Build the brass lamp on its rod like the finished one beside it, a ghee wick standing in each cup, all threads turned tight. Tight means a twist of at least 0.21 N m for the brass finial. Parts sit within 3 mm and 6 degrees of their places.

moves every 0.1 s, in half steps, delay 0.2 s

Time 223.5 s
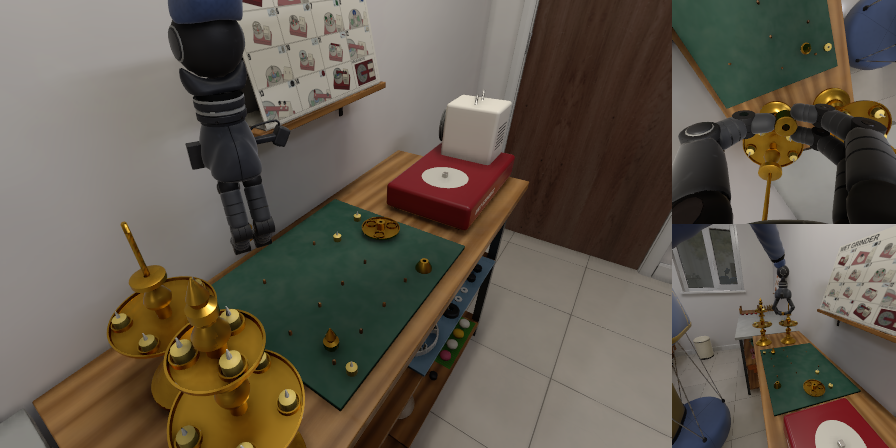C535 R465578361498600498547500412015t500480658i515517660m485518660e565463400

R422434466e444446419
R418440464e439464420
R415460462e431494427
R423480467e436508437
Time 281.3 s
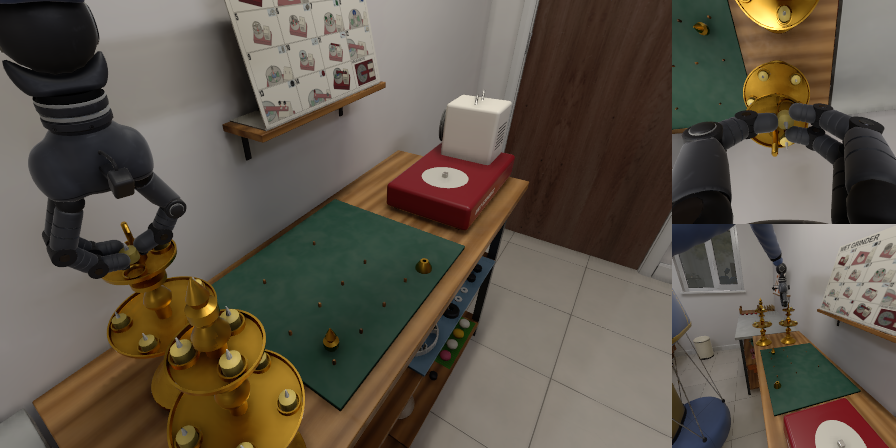C535 R435572343490599505427496432009t500482659i515515660m485513659e542460380

R499516497
hold
hold
hold
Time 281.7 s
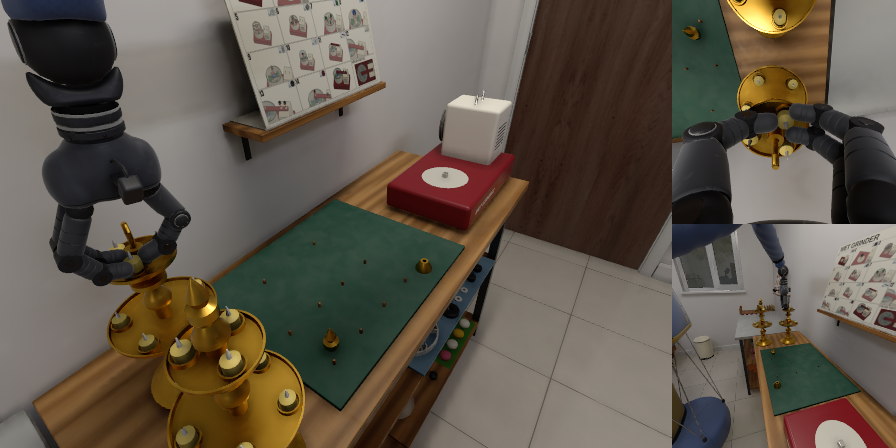C535 R435576342489599498427490432009t500482659i515515660m485513659e543465384

R501498498
hold
hold
Rt500501500i500498499m500499500
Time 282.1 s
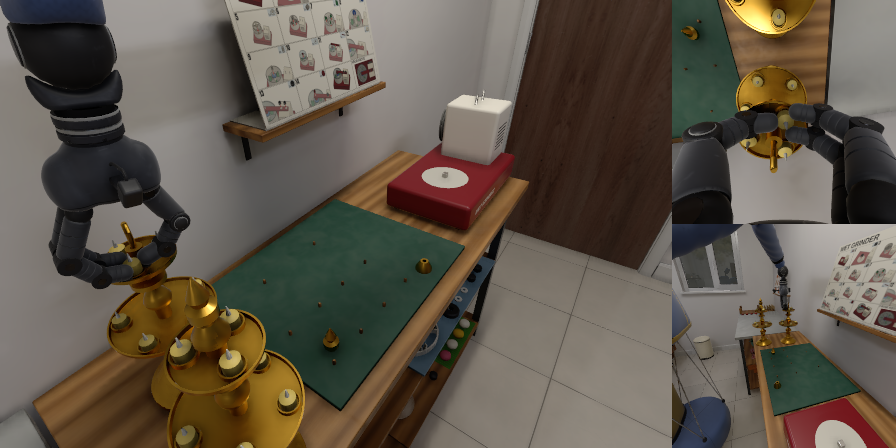C535 R435576342489599498427490432009t500482659i515515660m485513659e543465384

Rt500500499i500499500m500499500
Rt500498500i500502500m500502500
Rt500497500i500503500m500503500
Rt500496500i500505500m500505500
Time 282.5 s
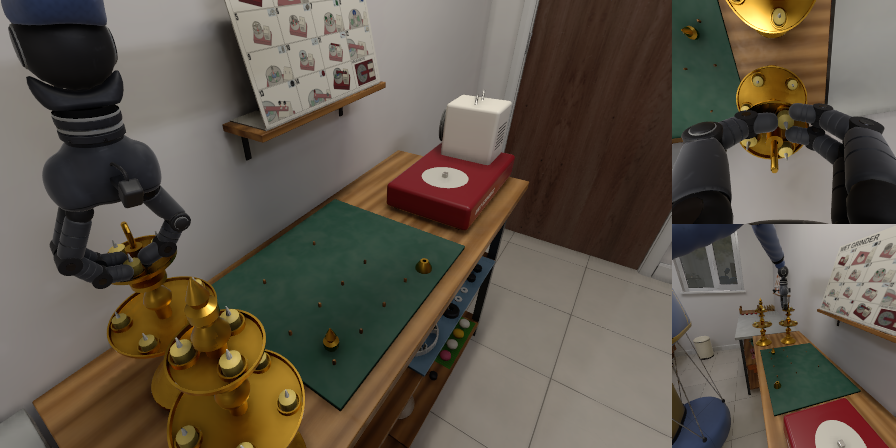C535 R435576342489599498427490432010t500481659i515515660m485513660e543465384

Rt500495500i500506500m500507500
Rt500497500m500506500
hold
hold
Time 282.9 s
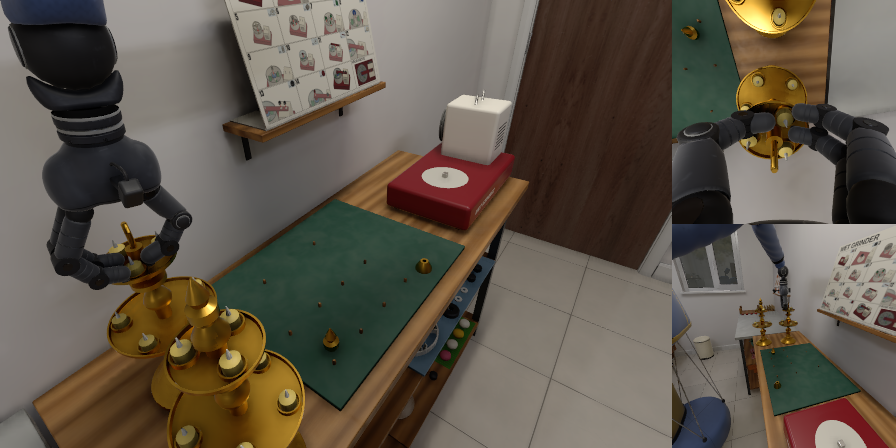C535 R435576342489599498427490432019t500477659i515519660m485517660e543465384

Rt500501500
Rm500501501
hold
Rm500501500
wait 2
R503476495499500497500t500492500i500508500m500508500
R507456493
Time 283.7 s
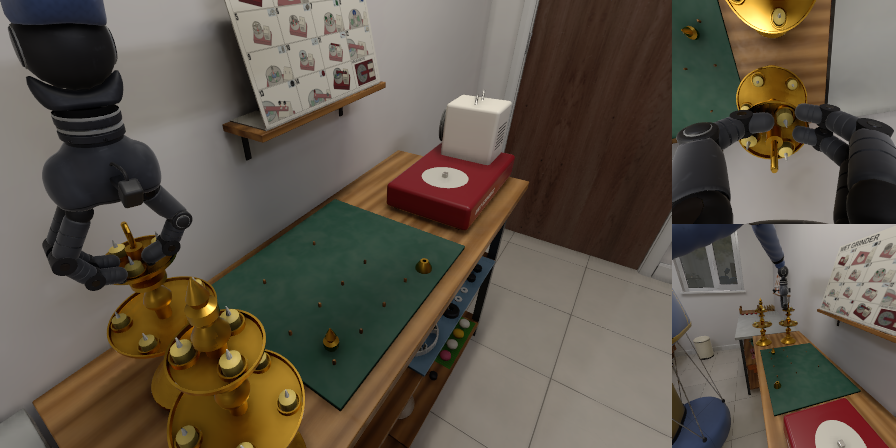C535 R435576342489599498427490432023t500477659i515522660m485522660e543465384

R526454498
R550466508e538480523
R569492530e551490542
R582520546501500498500
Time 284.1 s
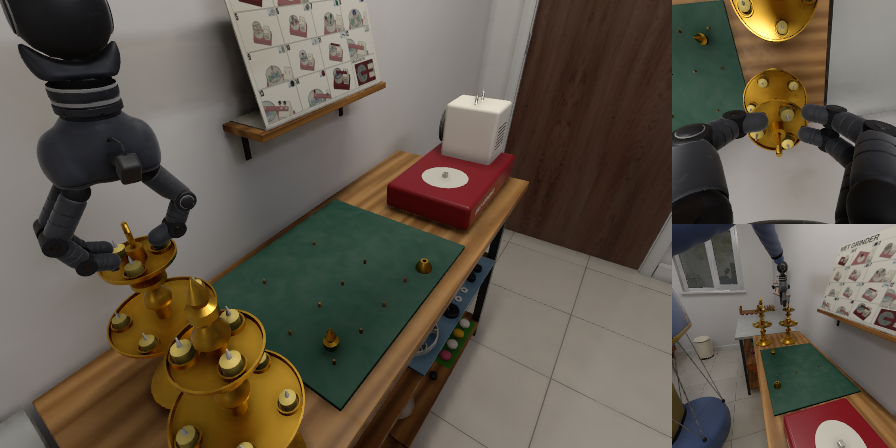C535 R441568343490599498427491432038t500469659i515530660m485530660e549460386

R584534554
R584534554501500498500
R585532553502500497500e566516552
R586532551e567514548
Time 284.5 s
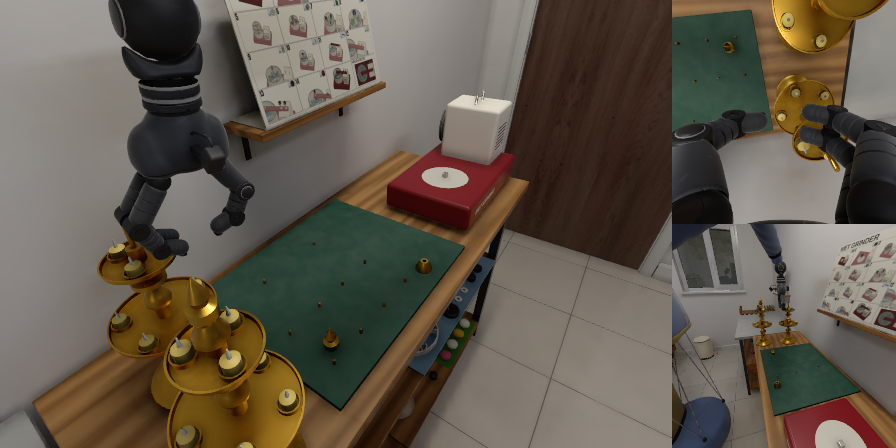C535 R459574355490599498427491432039t500469659i515530660m485530660e564463400

R586534551e571520548
R585536553501500498500e571524548
R582538553e569526544
R583540552502500497500
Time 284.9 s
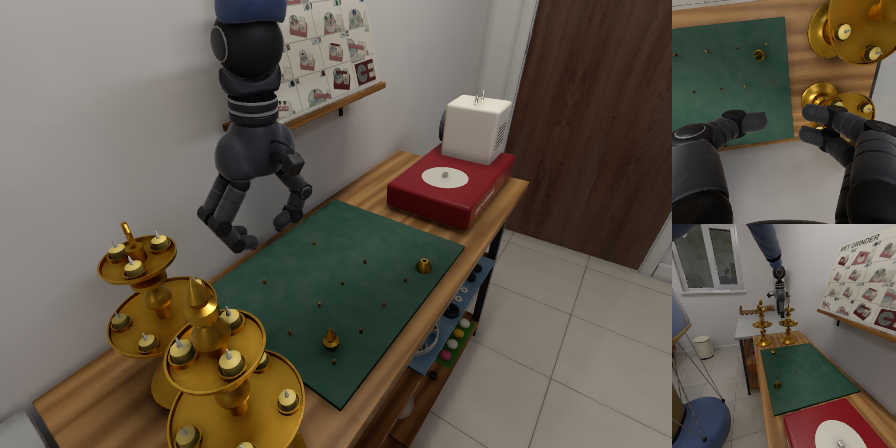C535 R478583367491600499427493432039t500469659i515530660m485530660e580466411

R582542551
R580542549
R582546551501500498500e574532533
R582548551504500498500
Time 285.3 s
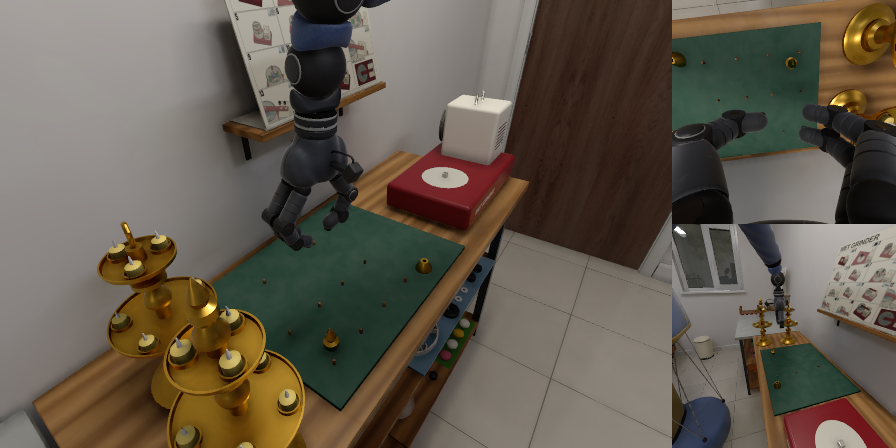C535 R494591377492600500427494432039t500469659i515530660m485530660e593471418

R580548549
R577550547
R578554548501500498500e574540523
R577554547e574536519
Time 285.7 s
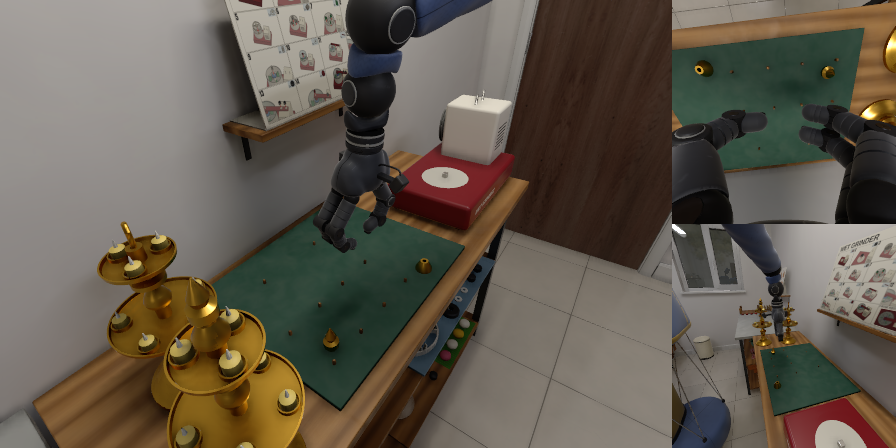C535 R512602389493600501427495432039t500469659i515530660m485530660e610478425

R577554547503500499500e575544517
R577556547504500498500e582570522
R577554547e583572517
R577556547
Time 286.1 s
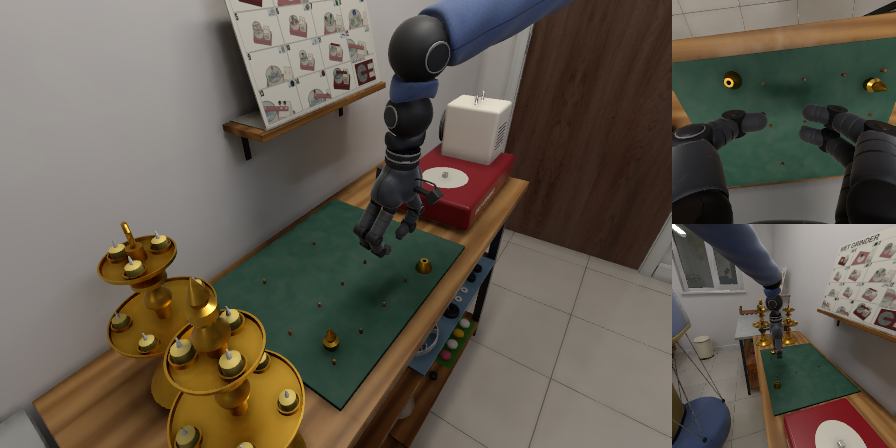C535 R529615400493600502427497432039t500469659i515530660m485530660e627487429

R575554546503500499500e583560506
R570552543e578564502
R545546526
R518536510
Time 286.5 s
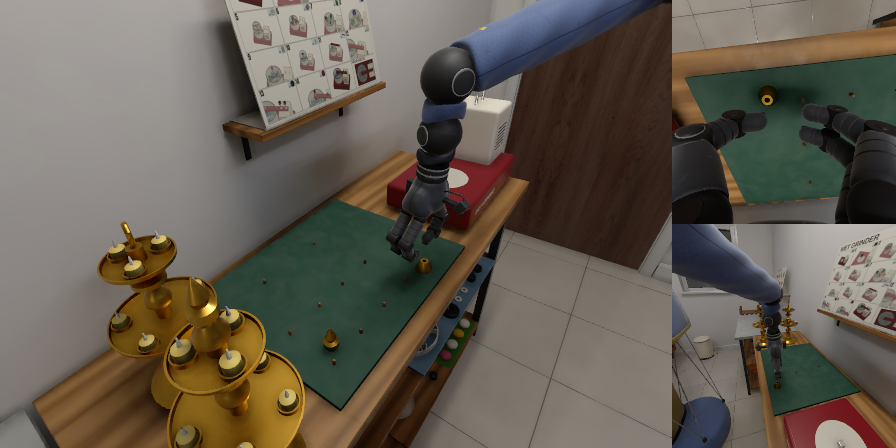C535 R547629412494600503427498432039t500469659i515530660m485530660e649504432

R502522501
R501510498
R502502497
R502500497
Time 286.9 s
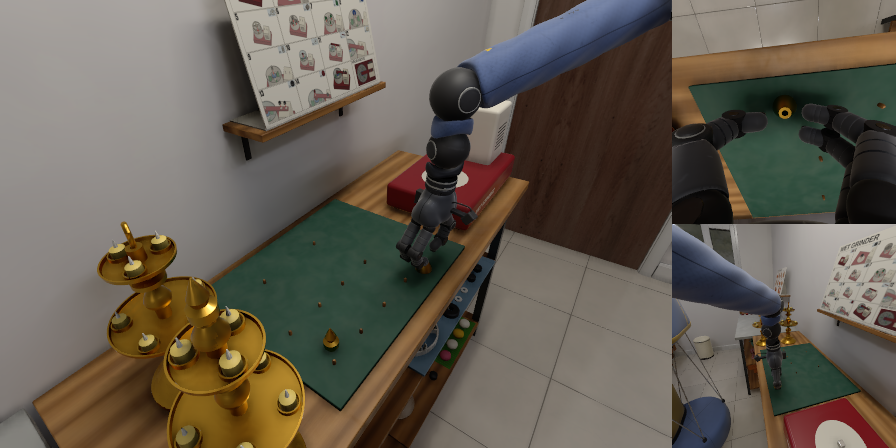C535 R549635414494600503427498432039t500469659i515530660m485530660e651507432

R501498498
hold
hold
hold
hold
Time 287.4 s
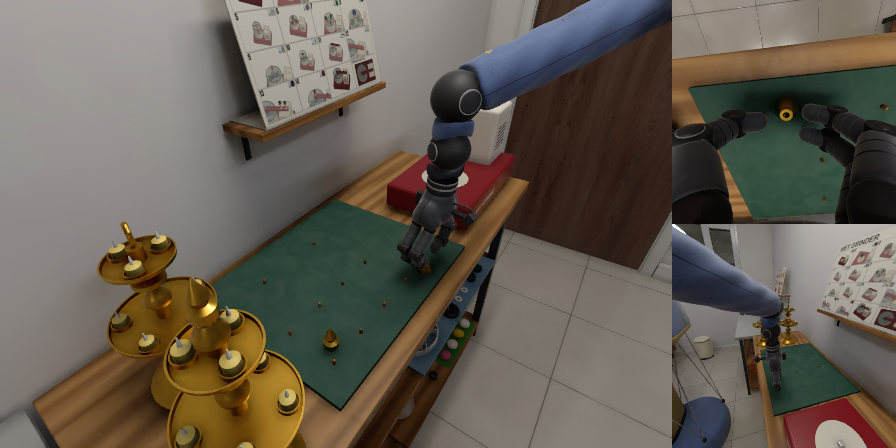C535 R550636414494600503427498432039t500469659i515530660m485530660e651508432

R498510496
R497522498e496522502
R497528498e496536502
R499526497
R499520497502502501500
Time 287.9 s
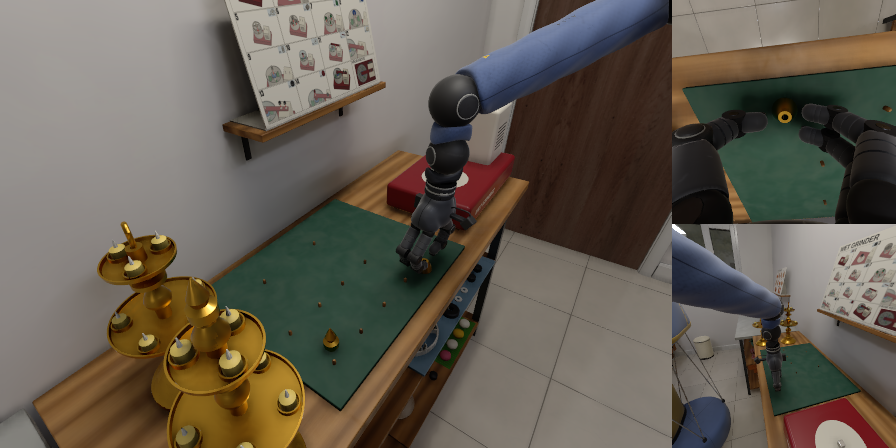C535 R549639414494600504427498432039t500469659i515530660m485530660e650509433

R499512497
R501506498
hold
hold
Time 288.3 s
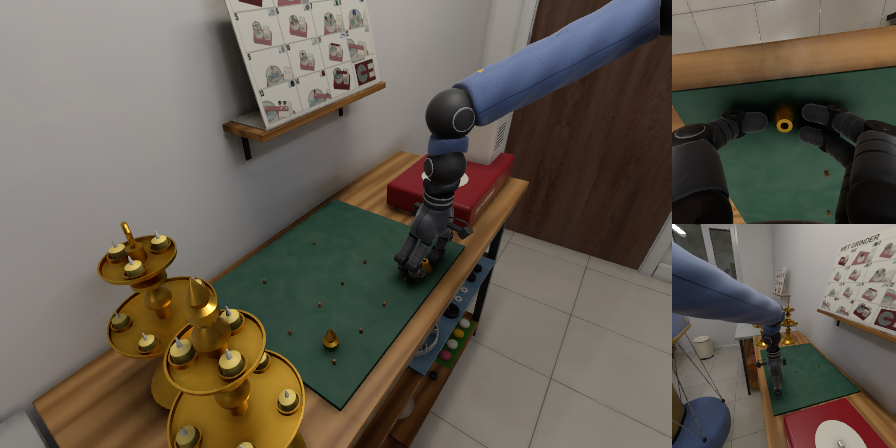C535 R549644414494600504427499432039t500469659i515530660m485530660e649513433

hold
Rt500510500i500491500m500492500
Rt500513500i500488500m500488500
Ri500488500m500488500
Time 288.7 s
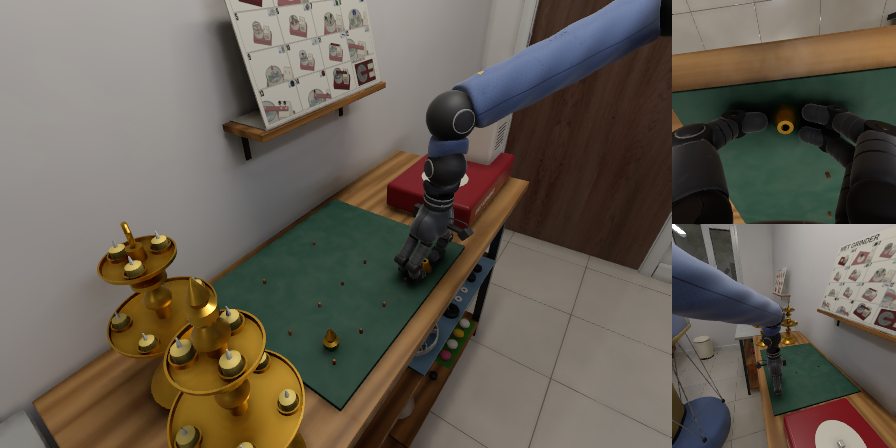C535 R549644414494600504426499432036t500470659i515529660m485529660e649514433

Rt500499498i500500499m500502499
Rt500501496i500499497m500501497
Rt500502496
Rt500506498i500495498m500496499
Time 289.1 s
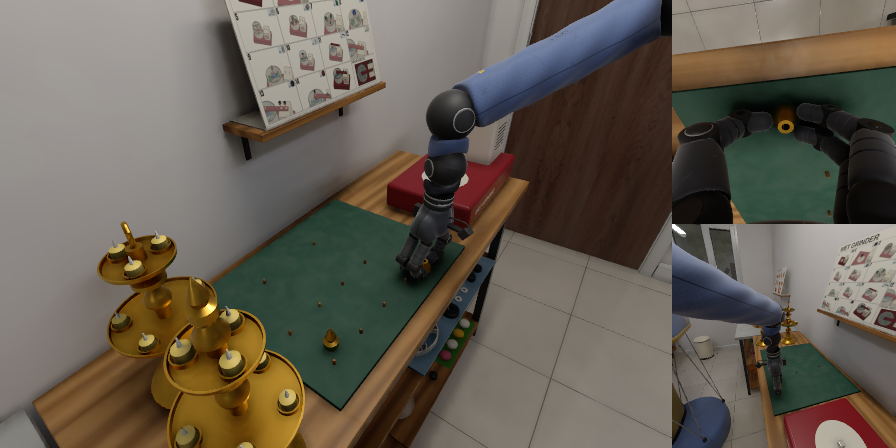C535 R549644414494600504426498432027t500475660i515525661m485523660e649513433

R501496496
hold
Ri500494498
R501496498m500495498
R501492498
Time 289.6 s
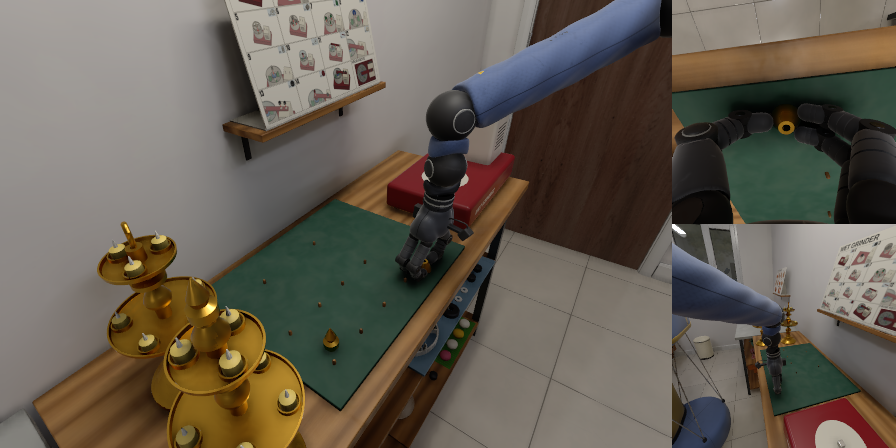C535 R549644413494600504427499432026t500476659i515525661m485524660e649514433

R499486497
R499482497
R499466497t500506497
R496442495i500494497m500495498
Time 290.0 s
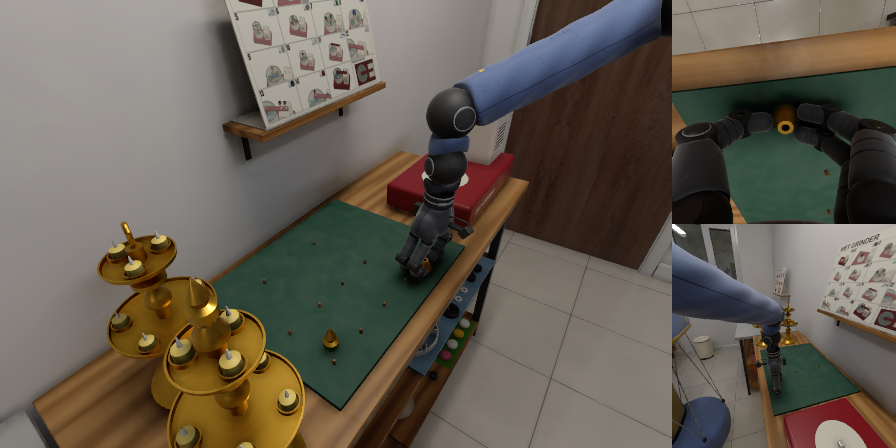C535 R549642414494600504426498432026t500475659i515525661m485524660e650513433

R480428484500494500500t500507497i500493497
R456426468501484498500t500508497m500494498e460466502
R434430458501478498500m500494497e431458502
R424436451498478499500t500508496
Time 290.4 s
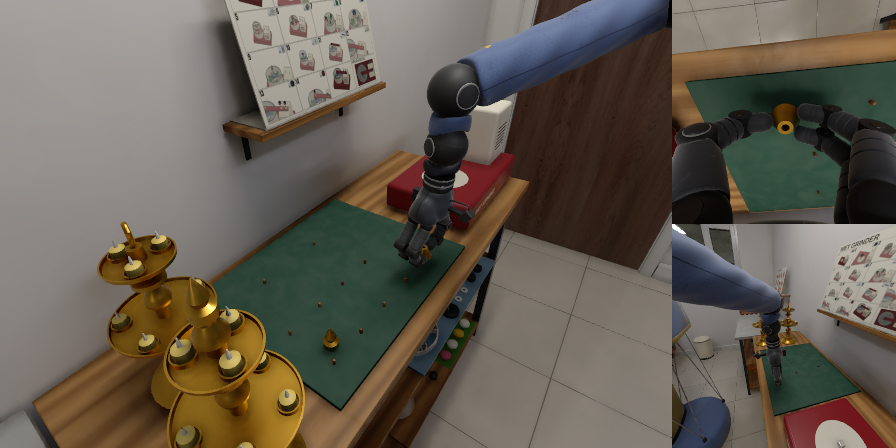C535 R544629411494600504430499428026t500475659i515525661m485523660e647508433

R426440449498476499500
R426440449500476500500
R426440449500476500500e424462492
R426438449500476500500
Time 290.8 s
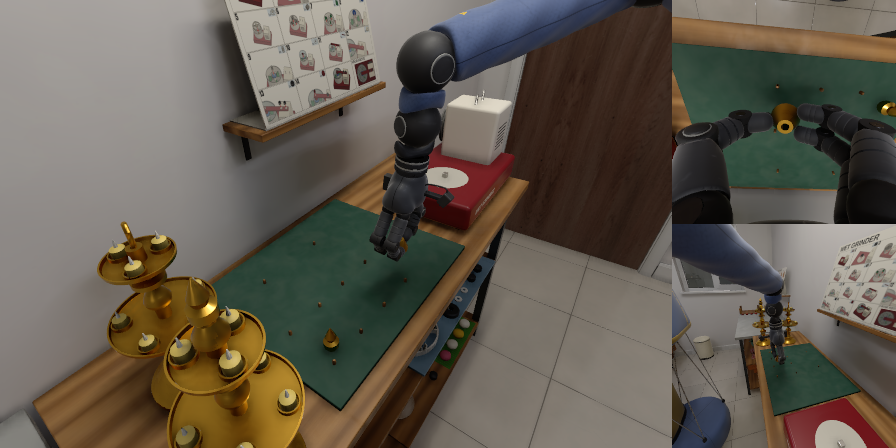C535 R530618402494600503443499418026t500475660i515524661m485523660e634501433

R424440448500476500500e424458484
R424440448500476500500e420438475
R426440449500476500500e423438472
R426438449500476500500e427452472
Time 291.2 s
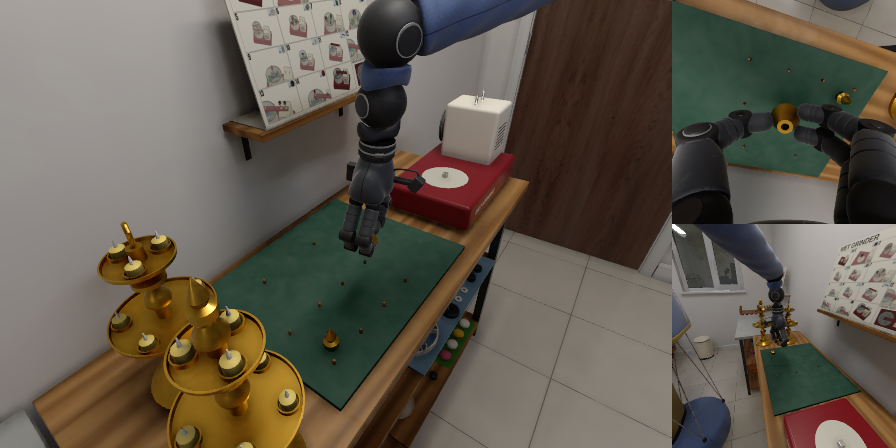C535 R513605391493600501459499409026t500475660i515524661m485523660e616492430

R426440449499476502500e430464472
R424440451499476502500e429468469
R426440449500476500500e429466466
R424440448500476500500e431466463
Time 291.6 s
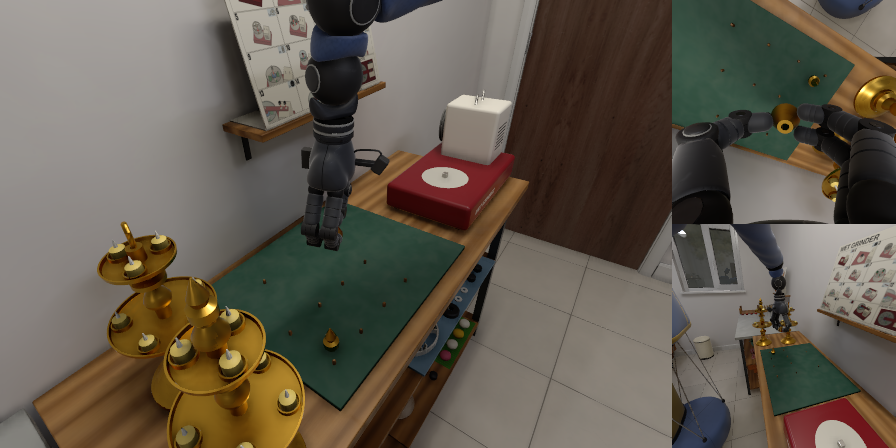C535 R496593380493600500476499403026t500475660i515524661m485523660e599480423

R424440448499476502500e433448452
R426440449499478502500e436434445
R426438449502478501500e436446445
R427440451502476501500e437464447
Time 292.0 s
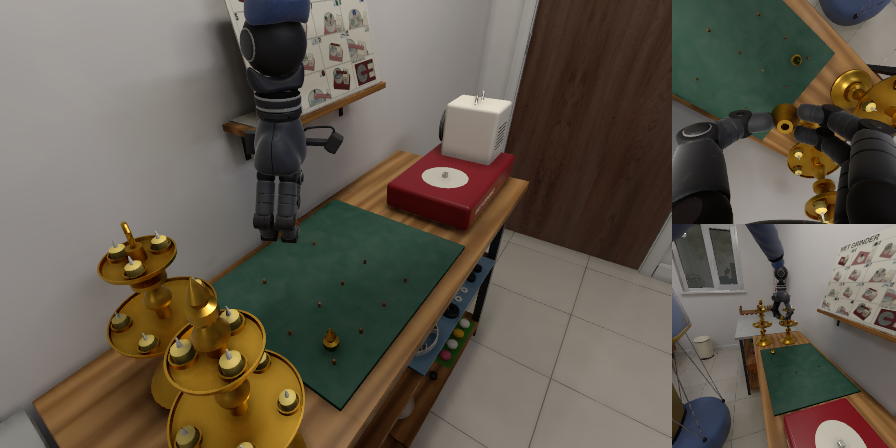C535 R479580370494600498494498400026t500475660i515524661m485523660e583469413

R426442449499476502500e438472448
R426440449499476502500
R426440449502476501500
R426442449502476501500
